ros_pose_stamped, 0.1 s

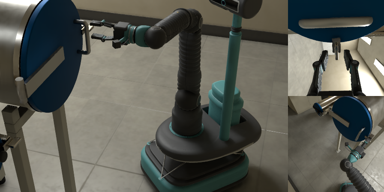R 536 79 1038, 71 -71 0, 0 0 100, 40. Camera 1051 1503 1766, -37 -74 -56, -89 46 -1
pose: {position: {x: 0.5361, y: 0.0793, z: 1.0383}, orientation: {x: 0.653, y: 0.272, z: 0.270, w: 0.653}}
gripper: {position: 0.0399}

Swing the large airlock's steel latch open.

pose: {position: {x: 0.5447, y: 0.0710, z: 1.0382}, orientation: {x: 0.653, y: 0.273, z: 0.270, w: 0.653}}
gripper: {position: 0.0000}
